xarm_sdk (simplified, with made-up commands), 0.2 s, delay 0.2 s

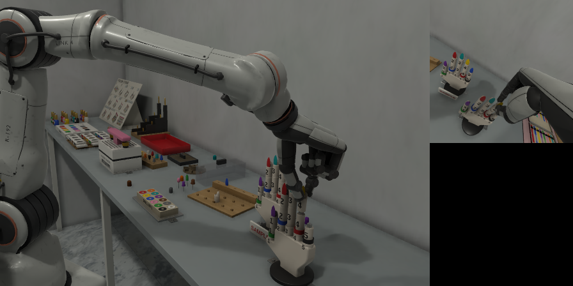R 394 -483 211, 12 -1 -99, 88 -47 12, 0, tips 18 54 176, 23 82 177, 9 64 89, -14 61 80, -31 59 72. Base. Camera -328 -705 508, 82 50 -26, 53 -85 2
arm.set_servo_cartesian([393.6, -483.4, 211.1, 173.3, -2.6, 62.3])
arm.set_gripper_position(0)
arm.move_thumb(18.1, 53.5, 175.6)
arm.move_index(22.6, 81.6, 177.3)
arm.move_middle(9.4, 63.9, 89.3)
arm.move_ring(-14.2, 60.8, 79.5)
arm.move_little(-31.0, 59.3, 72.0)
base.move(0.0, 0.0, 0.0)

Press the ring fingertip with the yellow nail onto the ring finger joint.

arm.set_servo_cartesian([393.7, -482.5, 207.8, 173.7, -2.7, 62.4])
arm.move_thumb(23.1, 70.5, 169.6)
arm.move_index(25.6, 63.7, 170.6)
arm.move_middle(9.4, 63.9, 89.1)
arm.move_ring(-14.8, 60.7, 79.9)
arm.move_little(-30.4, 59.3, 72.0)
base.move(-0.1, 0.1, 0.0)
